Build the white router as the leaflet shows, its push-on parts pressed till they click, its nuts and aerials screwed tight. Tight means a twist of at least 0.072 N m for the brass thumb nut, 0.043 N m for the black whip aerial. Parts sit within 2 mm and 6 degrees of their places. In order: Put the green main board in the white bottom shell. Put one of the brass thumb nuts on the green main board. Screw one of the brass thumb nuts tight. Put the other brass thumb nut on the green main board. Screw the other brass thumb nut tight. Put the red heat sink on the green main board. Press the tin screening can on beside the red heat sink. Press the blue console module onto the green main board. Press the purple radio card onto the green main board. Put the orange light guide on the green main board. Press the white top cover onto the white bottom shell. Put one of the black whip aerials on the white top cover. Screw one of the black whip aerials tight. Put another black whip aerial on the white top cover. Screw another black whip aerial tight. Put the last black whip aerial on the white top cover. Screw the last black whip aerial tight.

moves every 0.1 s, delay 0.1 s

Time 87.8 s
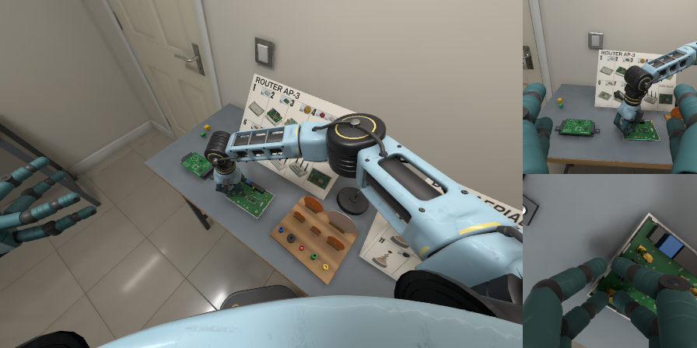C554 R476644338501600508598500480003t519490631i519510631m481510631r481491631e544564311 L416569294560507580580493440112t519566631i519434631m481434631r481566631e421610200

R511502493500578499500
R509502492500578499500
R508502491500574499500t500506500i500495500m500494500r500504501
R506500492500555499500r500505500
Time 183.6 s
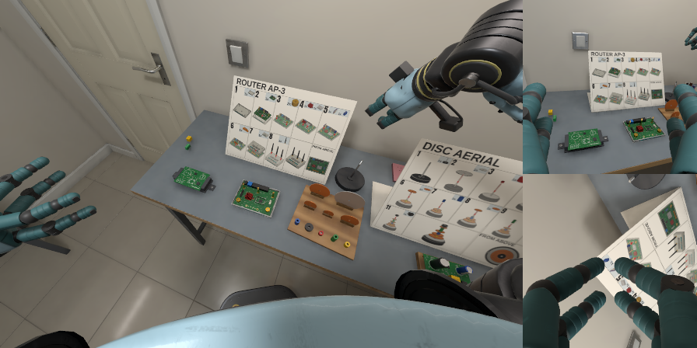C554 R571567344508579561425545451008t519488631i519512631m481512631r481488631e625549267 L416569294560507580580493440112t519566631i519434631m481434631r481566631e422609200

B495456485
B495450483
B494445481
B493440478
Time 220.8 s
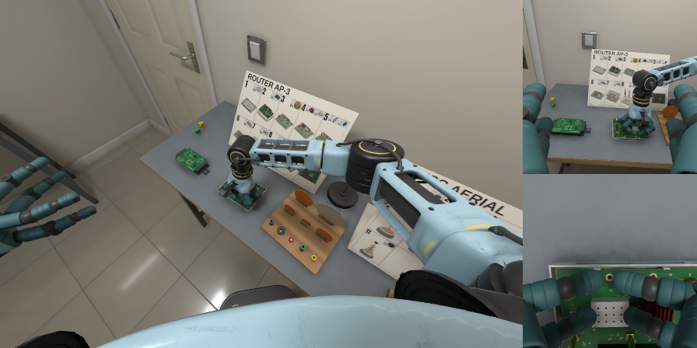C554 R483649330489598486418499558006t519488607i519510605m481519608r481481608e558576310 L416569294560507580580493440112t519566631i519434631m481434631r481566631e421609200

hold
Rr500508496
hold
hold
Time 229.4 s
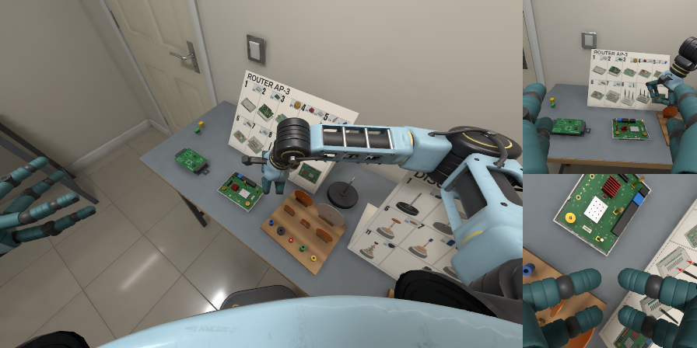C554 R512616333484594529517474595012t519486609i519514609m481515608r481486609e597563301 L416569294560507580580493440112t519566631i519434631m481434631r481566631e420609200

R559465506492565514500
R558466505494565515500
R558466505496565516500
R558466505500565517500
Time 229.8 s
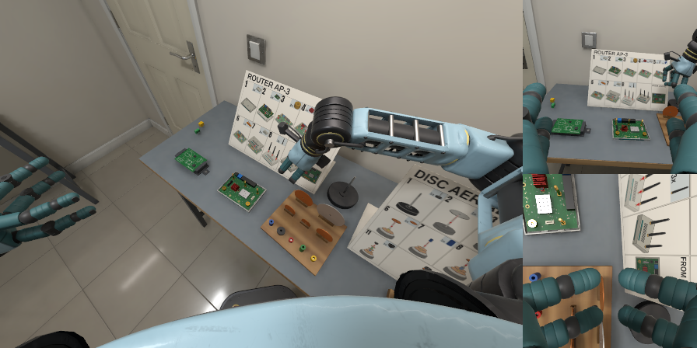C554 R530605335489594532577488563013t519486610i519514609m481515609r481486609e609559291 L416569294560507580580493440112t519566631i519434631m481434631r481566631e420609200

R558465505502564518500
R559465505505564519500
R560464505507564519500
R563463505510564518500
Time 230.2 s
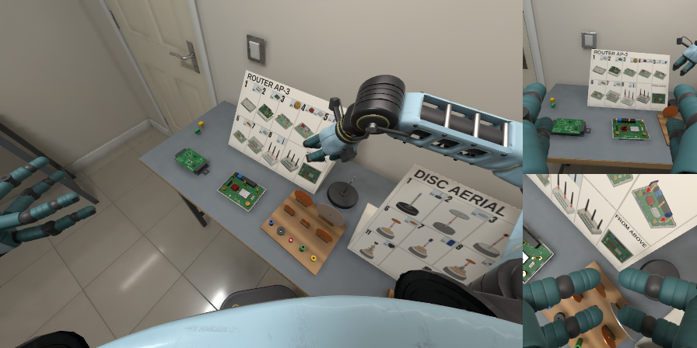C554 R548594337495592539600506500013t519486610i519515609m481515609r481486609e618555279 L416569294560507580580493440112t519566631i519434631m481434631r481566631e420609200

R565461506512563517500
R568460506515560517500
R568459506517555516500
R563462505516546515500
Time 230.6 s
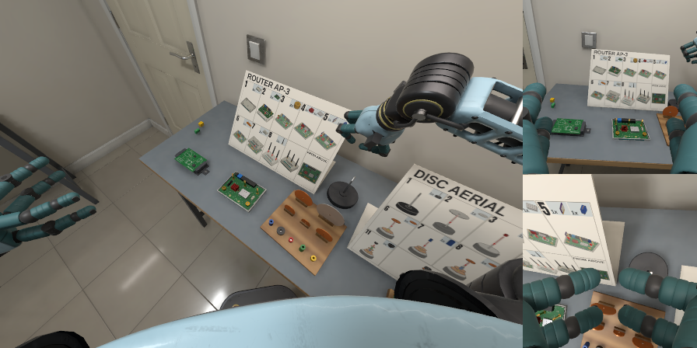C554 R568582339508586551576528442013t519485610i519515609m481515609r481486609e624550265 L416569294560507580580493440112t519566631i519434631m481434631r481566631e420609200

R555467504514535513500
R542475503510524510500
R530482502507516507500
R517489501
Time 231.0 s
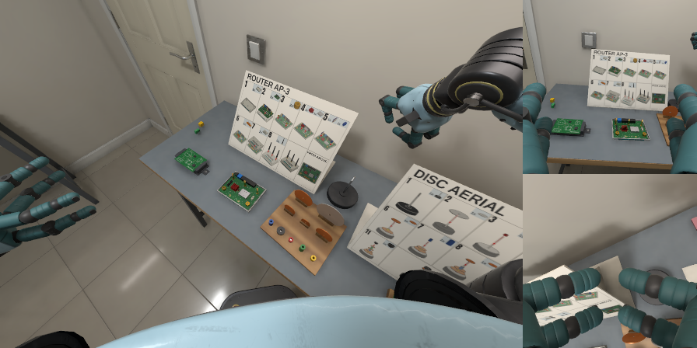C554 R584572341516580558545546424013t519485610i519515609m481515609r481486609e626547255 L416569294560507580580493440112t519566631i519434631m481434631r481566631e420609200

hold
hold
hold
hold
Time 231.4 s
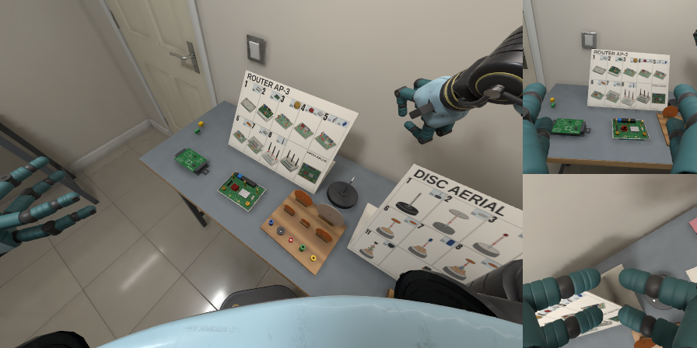C554 R587570341518579559540549422013t519485610i519515609m481515609r481486609e626547254 L416569294560507580580493440112t519566631i519434631m481434631r481566631e420609200

hold
hold
R499500499
R498500499
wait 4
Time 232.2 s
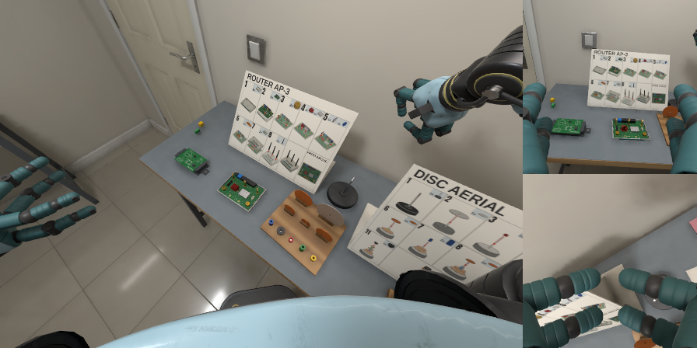C554 R587571341518579559540549422013t519485610i519515609m481515609r481486609e626547254 L416569294560507580580493440112t519566631i519434631m481434631r481566631e420609200

B499498497
B497491488
B493482474
B488472460
B484464448
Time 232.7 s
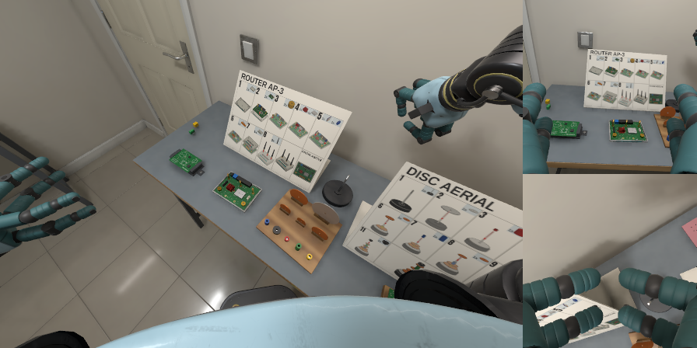C554 R587570341518579559540548422013t519485610i519515609m481515609r481486609e631547250 L416570293560507580580493440112t519566631i519434631m481434631r481566631e424609200

B481457438
B478452430
B476448425
B475447422
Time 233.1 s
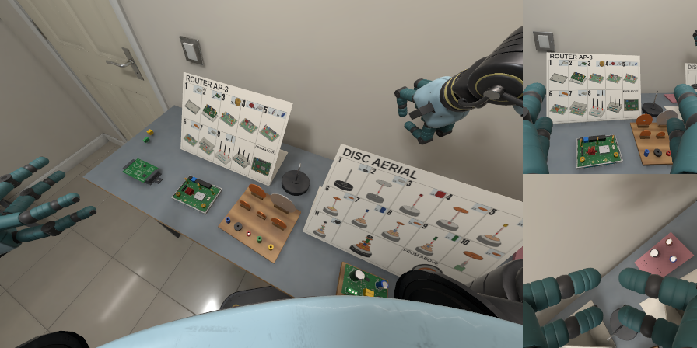C554 R587571341518579559540548422013t519485610i519515609m481515609r481486609e630547249 L416569293560507580580493440112t519566631i519434631m481434631r481566631e423609201

B475447422
B476449425
B478452431
B481458439
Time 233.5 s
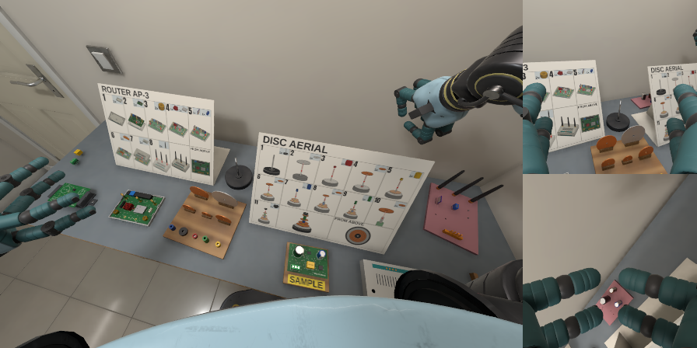C554 R587571341518579559540549422013t519486610i519515609m481515609r481486609e629547250 L416569293560507580580493440112t519566631i519434631m481434631r481566631e421609201

B485465450
B489474462
B493483476
B497493489
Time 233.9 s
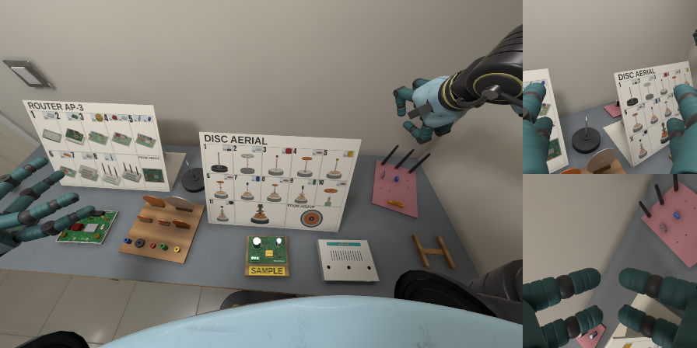C554 R586571341517579559540549422013t519486610i519515609m481515609r481486609e626547254 L415569294560507580580494440112t519566631i519434631m481434631r481566631e419609201

hold
hold
hold
hold
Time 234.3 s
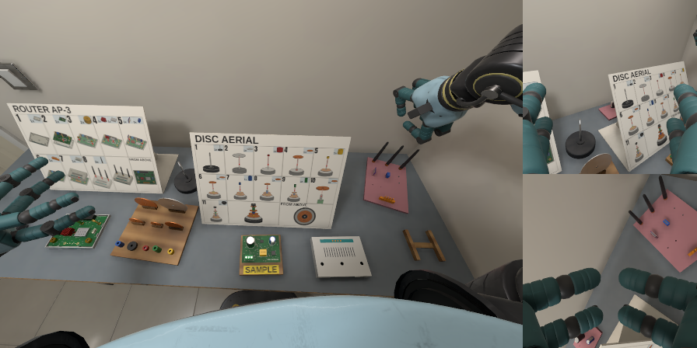C554 R587570341518579559540548422013t519485610i519515609m481515609r481486609e627547254 L416569294560507580580493440112t519566631i519434631m481434631r481566631e421609200

hold
hold
hold
hold
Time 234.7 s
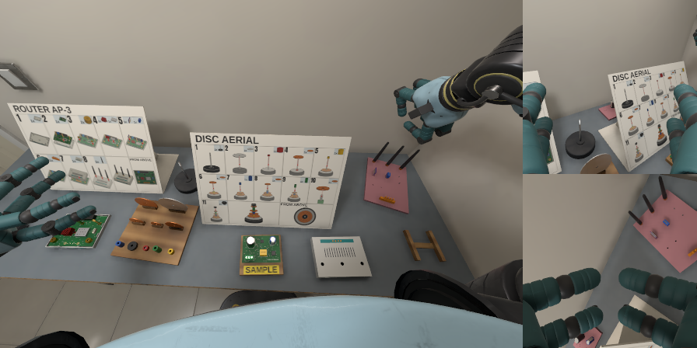C554 R587571341518579559540549422013t519485610i519515609m481515609r481486609e626547254 L416569294560507580580493440112t519566631i519434631m481434631r481566631e420609200

R506512501499507506500
R515526503497516513500
R525544505495531524500
R532556507492545532500
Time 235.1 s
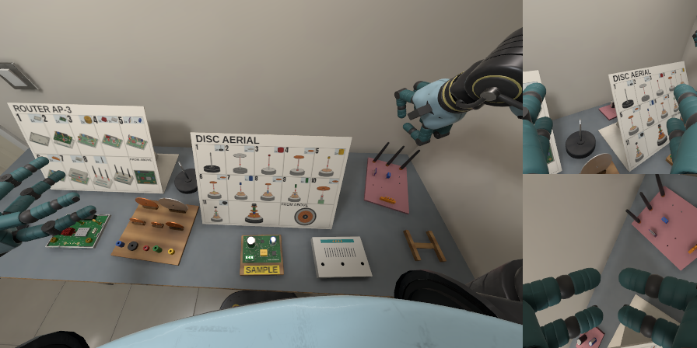C554 R589575342517581556529550418013t519485610i519515609m481515609r481486609e627547253 L416569294560507580580493440112t519566631i519434631m481434631r481566631e420609200

R534560508490556535500
R534560508488562536500
R533558508487566533500
R532556507486569530500
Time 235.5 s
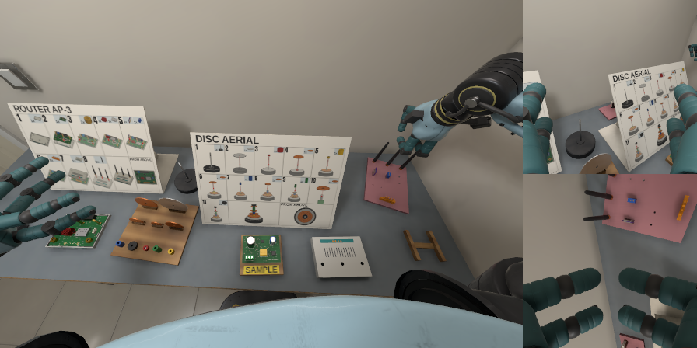C554 R599593344511592538462539416013t519485610i519515610m481515609r481486609e626548255 L416569294560507580580493440112t519566631i519434631m481434631r481566631e420609200

R531555507484571525500
R531556507483571521500
R531559507482572517500
R531562507481570512500
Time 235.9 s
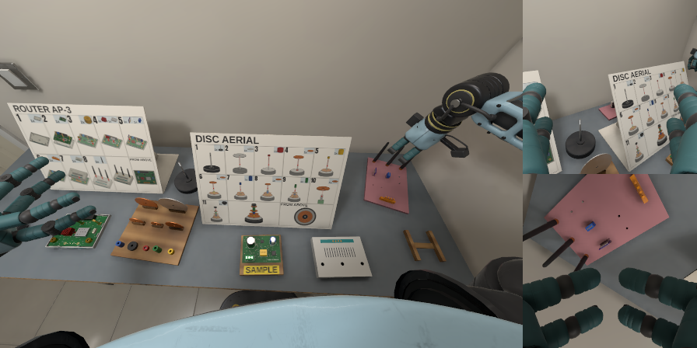C554 R609611346504599515407509464013t519485610i519515609m481515609r481486609e624553265 L416569294560507580580493440112t519566631i519434631m481434631r481566631e420609200

R528562507483562508500
R523559505485551504500e481524538
R515548503490535501500e484518527
R508535501494520500500
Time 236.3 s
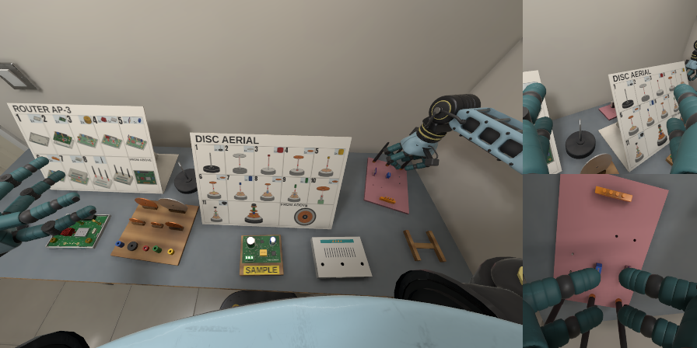C554 R618631348497600495404498527013t519485610i519515609m481515609r481486609e618561277 L416569294560507580580493440112t519566631i519434631m481434631r481566631e420609200

R503521499498509499500
hold
hold
hold
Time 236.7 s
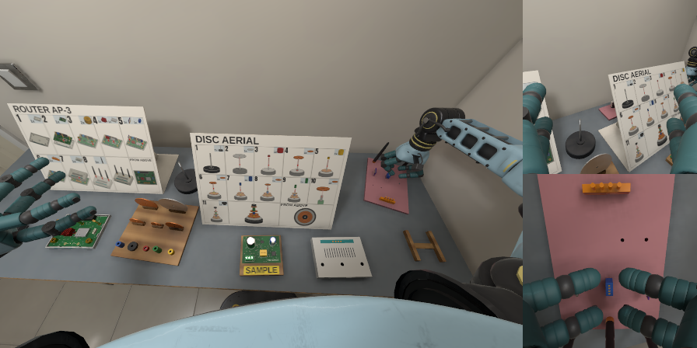C554 R619638348496600492408500539013t519485610i519515609m481515609r481486609e617563279 L416569293560507580580493440112t519566631i519434631m481434631r481566631e420609200

R499499500500500500500
hold
hold
hold
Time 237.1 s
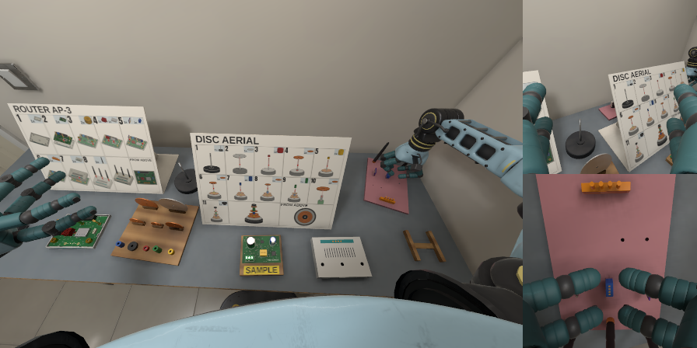C554 R619638348496600492408500539013t519485610i519515609m481515609r481486609e617563279 L416569294560507580580493440112t519566631i519434631m481434631r481566631e420609200

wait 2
R500510499501499500500
R501520499501498500500
R501526498
R501525498t500506500i500495500m500495500r500505501
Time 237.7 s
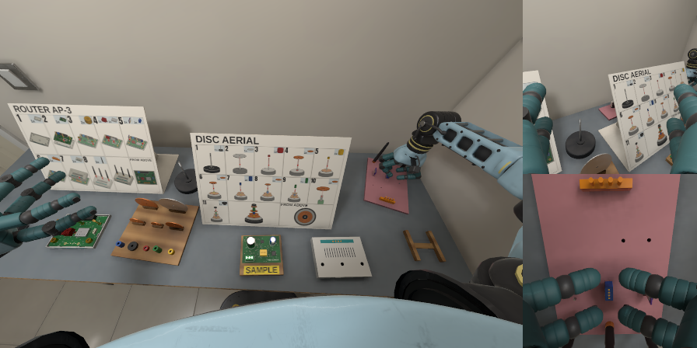C554 R619643348496600492407500538013t519485610i519515609m481515609r481486609e616565280 L416569294560507580580493440112t519566631i519434631m481434631r481566631e420609200

R500517499
R500510499t500506499i500495499m500495499r500505500
Rt500506500i500495500m500495500r500505500
R500502499t500505500i500495500m500495500r500505500
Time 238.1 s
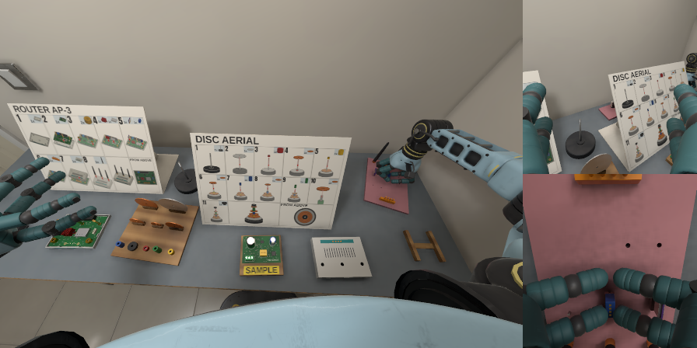C554 R620647348496600492407500538001t519492609i519509609m481509609r481491609e615566281 L416569294560507580580493440112t519566631i519434631m481434631r481566631e420609200

Ri500495500m500495500
Rt500500499i500499499m500499499r500502499
Rt500501498i500498498m500498498r500502498
Rt500501498i500499497r500502497
